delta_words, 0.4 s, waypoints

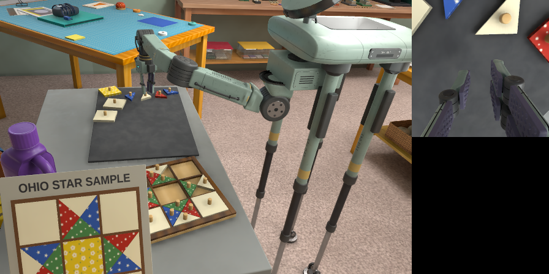R -231 663 1445, 1 100 -1, 74 0 67, 24. Base. Camera 750, 4 53 85, 100 -7 0

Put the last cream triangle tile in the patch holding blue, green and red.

R left 20 down 11 away 70 cw 1 B500500500
